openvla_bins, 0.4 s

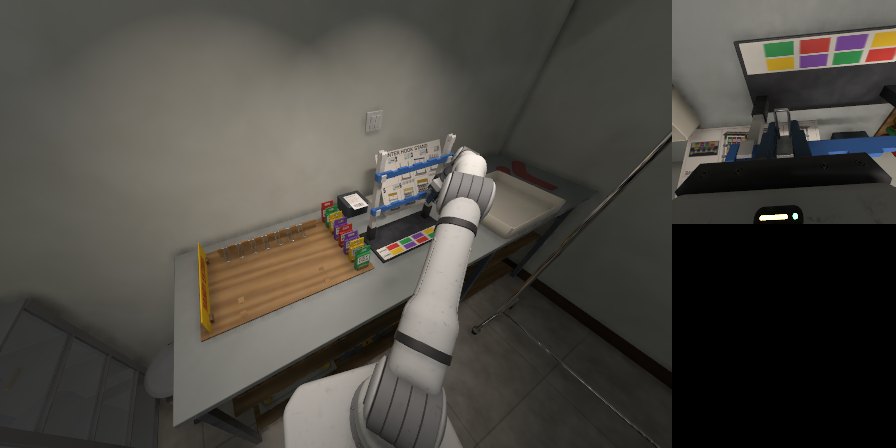R 407 -105 956, -15 52 84, -88 31 -35, 19. Base. Head -14 41. Camera 715, 0 -75 -66

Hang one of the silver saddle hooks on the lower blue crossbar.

128 128 128 128 129 127 82 128 128 128 128 128
